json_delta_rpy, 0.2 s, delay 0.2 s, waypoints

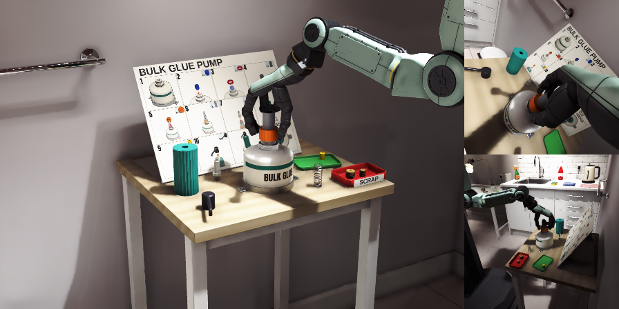R 550 113 142, 0 0 -100, 88 47 0, 49, tips 19 22 148, 31 90 150, 8 91 150, -13 48 80. Camera -647 963 607, 80 -50 -34, -53 -85 -1

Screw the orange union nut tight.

{"arm": {"position": {"x": 0.9, "y": -0.6, "z": -0.6}, "rotation": {"roll": 0.3, "pitch": 0.2, "yaw": 29.3}, "grip": 0.42, "thumb": {"thumb_x": 0.0, "thumb_y": -0.8, "thumb_z": 0.0}, "index": {"index_x": 0.0, "index_y": -0.2, "index_z": 0.0}, "middle": {"middle_x": 0.0, "middle_y": 0.4, "middle_z": 0.0}, "ring": {"ring_x": 0.0, "ring_y": 0.0, "ring_z": 0.1}}}
